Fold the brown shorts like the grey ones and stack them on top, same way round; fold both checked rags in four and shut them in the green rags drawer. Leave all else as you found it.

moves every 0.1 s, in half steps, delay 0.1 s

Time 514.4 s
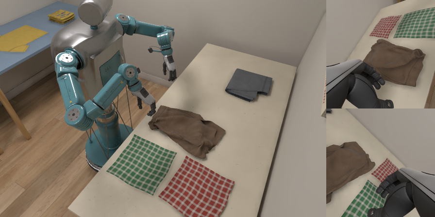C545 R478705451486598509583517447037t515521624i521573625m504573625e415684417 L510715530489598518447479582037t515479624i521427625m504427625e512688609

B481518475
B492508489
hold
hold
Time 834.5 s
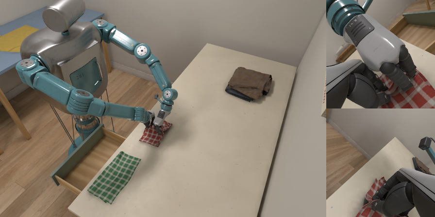C545 R483759471501600501553498585000t514536624i521548625m505549626e413675431 L497759462499600498547502588000t515466624i521452625m503450625e477681536

R497484501 L502482501
L502488501
hold
hold
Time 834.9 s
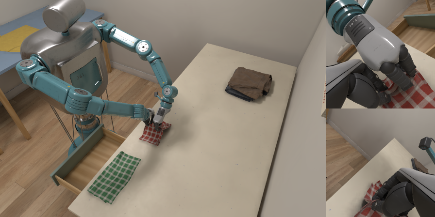C545 R483755472501600501553498585000t514536624i521549625m505549626e413672430 L496755462499600498547502588000t515466625i522452625m508450625e479677538

hold
hold
R497492501 L500492500
R495484502 L498482504
R492472503 L496472505
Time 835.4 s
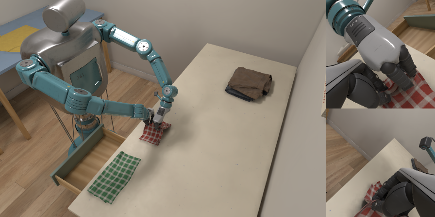C545 R482753472501600501553498585000t514536624i521548625m505549626e413671429 L496754462499600498547502588000t515466625i522452625m508450625e480675539

R490466507 L493466506e514476522
R488464508 L490462507500502500500e514476522
R488464508 L490460507
R486464507 L489462506500502500500
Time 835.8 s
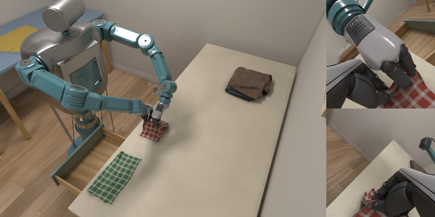C545 R480746473501600501553498585000t514536624i521549625m505549626e412663427 L494746463499600498548502588000t515466625i522452625m508450625e483669543

R484464506e489472486 L486464507
R480466506e486478483 L481466507502502501500
R478468505 L480468506
R477468507 L477468507500502500500
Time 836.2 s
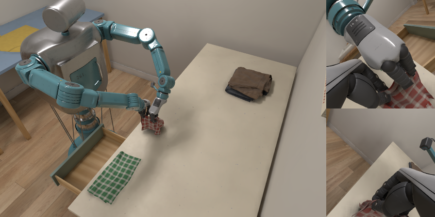C545 R476739474501600501553498585000t514536624i521549625m505549626e409657424 L490739464499600499549502587000t515466625i522452625m508450625e484662546

R475472506 L479468508
R480478506 L482474505500502500500
R485482504 L488482503t504467485
L495490502
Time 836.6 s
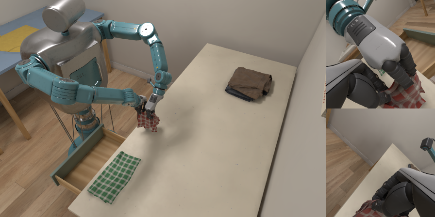C545 R472734475501600501553498585000t514536624i521549625m505549626e407652423 L486734465499600498550502587000t515466625i522452625m508450625e485658548

L499496502
hold
hold
hold
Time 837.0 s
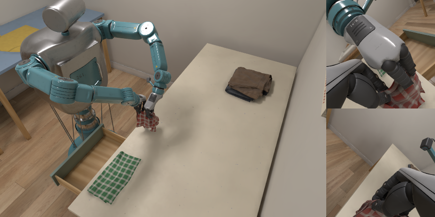C545 R472733475501600501553498585000t514536624i521549625m505549626e406651423 L486733466499600498550502587000t515466625i522452625m508450625e485656549

hold
hold
hold
hold
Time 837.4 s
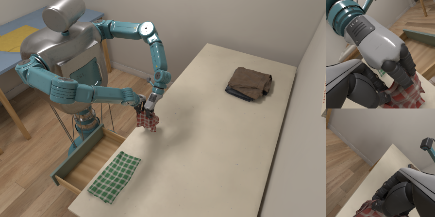C545 R472733476501600501553498585000t514536624i521549625m505549626e406651423 L486733466499600498550502587000t515466625i522452625m508450625e485656549

hold
hold
hold
hold
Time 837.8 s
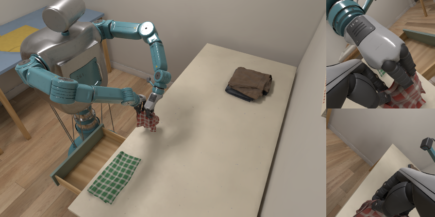C545 R472733476501600501553498585000t514536624i521549625m505549626e406651423 L486733466499600498550502587000t515466625i522452625m508450625e485656549

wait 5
R501500503 L504500502 B500499500
R502500505 L505500504 B500497500
R505500509 L505500509 B500495500
R506500511 L508500512 B500493500
R509500515 L511500514 B500491500
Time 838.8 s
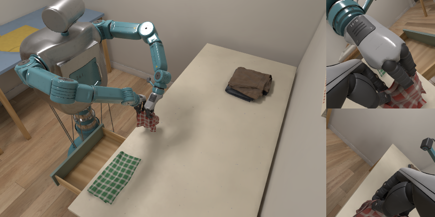C545 R472733476501600501553498585000t514536624i521549625m505549626e406651422 L486733466499600498550502587000t515466625i522452625m508450625e484656548

R512500517 L514500517 B499489500
R513500519 L515500520 B499488500
R513498524 L516498523 B500487500
R515500525 L518498524 B500486499
